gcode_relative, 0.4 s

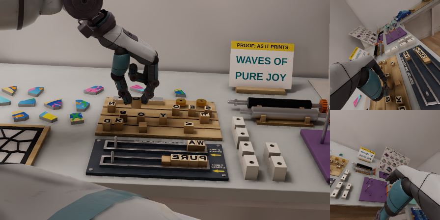R 774 -385 312, 0 0 -100, 100 0 0, 119, tips 21 -14 152, 30 130 154, 6 130 155. L 854 113 79, 1 1 -100, -59 80 0, 5, tips 21 -41 153, 24 -78 154, 9 -55 79. Camera 26 -273 502, 84 32 -45, 37 -93 5

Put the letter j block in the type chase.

T1 G91 G1 X0.1 Y0.2 Z0.0
T2 G91 G1 X-44.6 Y-35.6 Z-0.2 A0.3 B0.2 C-37.2 S0.0
T2 M100 (middle) 0.0 -1.0 -0.4
